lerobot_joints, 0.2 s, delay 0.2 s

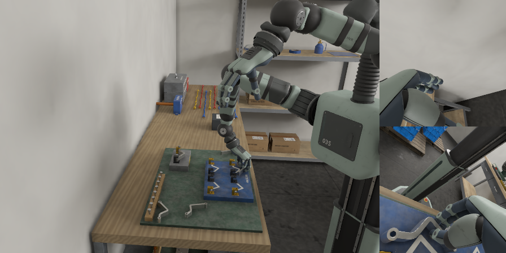R joints 119 34 -44 114 -34 -39 -165, 194 -400 907, 0 1 -100, -51 86 1, 3, tips 13 32 105, 20 48 105, 6 47 105, -8 36 47. L joints 157 -9 28 54 42 -60 -17, 567 58 1415, 0 0 -100, -100 0 0, 81, tips 13 10 103, 18 -89 104, 3 -89 105, -11 -90 102. Torso joints 827. Base. Camera 951 604 1613, -40 -84 -38, -90 43 2
{"right_j1.pos": 119.0, "right_j2.pos": 33.5, "right_j3.pos": -44.3, "right_j4.pos": 114.0, "right_j5.pos": -33.8, "right_j6.pos": -38.7, "right_j7.pos": -165.4, "right_grip.pos": 3, "right_thumb_x.pos": 12.9, "right_thumb_y.pos": 32.1, "right_thumb_z.pos": 104.5, "right_index_x.pos": 19.9, "right_index_y.pos": 47.9, "right_index_z.pos": 105.0, "right_middle_x.pos": 5.6, "right_middle_y.pos": 46.9, "right_middle_z.pos": 105.3, "right_ring_x.pos": -8.3, "right_ring_y.pos": 35.8, "right_ring_z.pos": 47.0, "left_j1.pos": 156.6, "left_j2.pos": -8.9, "left_j3.pos": 27.7, "left_j4.pos": 54.3, "left_j5.pos": 42.4, "left_j6.pos": -60.0, "left_j7.pos": -16.6, "left_grip.pos": 100, "left_thumb_x.pos": 12.6, "left_thumb_y.pos": 10.3, "left_thumb_z.pos": 103.3, "left_index_x.pos": 17.8, "left_index_y.pos": -89.0, "left_index_z.pos": 104.3, "left_middle_x.pos": 3.3, "left_middle_y.pos": -89.5, "left_middle_z.pos": 105.3, "left_ring_x.pos": -10.6, "left_ring_y.pos": -90.1, "left_ring_z.pos": 102.1, "t1.pos": 827.0, "forward.pos": 0.0, "left.pos": 0.0, "turn_left.pos": 0.0}

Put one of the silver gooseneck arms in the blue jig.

{"right_j1.pos": 119.2, "right_j2.pos": 33.5, "right_j3.pos": -44.0, "right_j4.pos": 113.5, "right_j5.pos": -33.8, "right_j6.pos": -39.1, "right_j7.pos": -164.9, "right_grip.pos": 0, "right_thumb_x.pos": 13.7, "right_thumb_y.pos": 43.5, "right_thumb_z.pos": 100.8, "right_index_x.pos": 19.1, "right_index_y.pos": 43.3, "right_index_z.pos": 103.7, "right_middle_x.pos": 4.8, "right_middle_y.pos": 41.4, "right_middle_z.pos": 103.0, "right_ring_x.pos": -8.3, "right_ring_y.pos": 35.4, "right_ring_z.pos": 47.3, "left_j1.pos": 156.5, "left_j2.pos": -9.0, "left_j3.pos": 27.7, "left_j4.pos": 54.1, "left_j5.pos": 42.4, "left_j6.pos": -60.0, "left_j7.pos": -16.6, "left_grip.pos": 100, "left_thumb_x.pos": 12.6, "left_thumb_y.pos": 10.3, "left_thumb_z.pos": 103.3, "left_index_x.pos": 17.8, "left_index_y.pos": -89.0, "left_index_z.pos": 104.3, "left_middle_x.pos": 3.3, "left_middle_y.pos": -89.5, "left_middle_z.pos": 105.3, "left_ring_x.pos": -10.6, "left_ring_y.pos": -90.1, "left_ring_z.pos": 102.1, "t1.pos": 826.9, "forward.pos": -0.3, "left.pos": -0.1, "turn_left.pos": 0.0}
